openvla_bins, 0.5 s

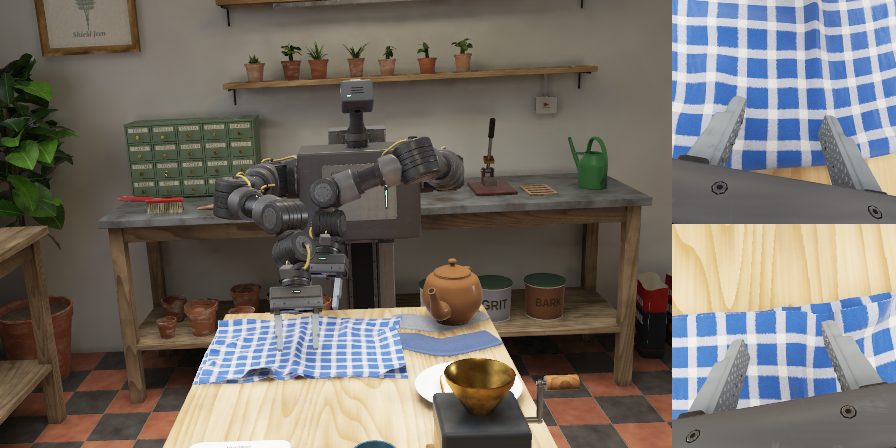R -79 250 1448, 6 92 -39, -100 3 -10, 62. L -37 191 1675, -10 91 -40, -96 1 27, 62. Camera 1501, -5 -97 -24

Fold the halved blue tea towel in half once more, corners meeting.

129 135 117 125 139 124 144 111 131 134 125 121 133 145
